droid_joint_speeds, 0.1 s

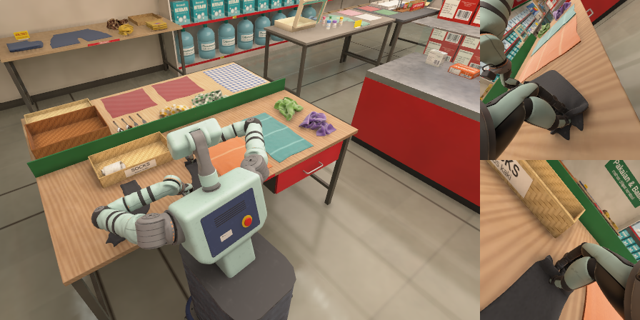R joints 95 67 -87 106 -149 70 -120, 619 -202 764, 0 0 -100, 100 -5 0, 3, tips 12 30 104, 18 47 105, 3 44 106. L joints 79 39 -68 130 69 -85 70, 386 -44 764, 0 -1 -100, -48 88 -1, 1, tips 12 -29 105, 18 -42 106, 4 -43 105. Torso joints 111. Base. Camera -509 396 1814, 58 -50 -64, -65 -76 0

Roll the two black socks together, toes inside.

[0.00, 0.00, 0.00, 0.00, 0.00, 0.00, 0.00, 1.00, 0.010, 0.008, 0.000, 0.000, -0.009, 0.001, -0.001, -0.019, -0.008, -0.02, -0.02, -0.01, -0.02, -0.03, 0.01, -0.02, 1.00, 0.000, 0.000, 0.000, 0.000, 0.000, 0.000, 0.000, 0.011, 0.002, 0.000, 0.000, 0.000, 0.00]
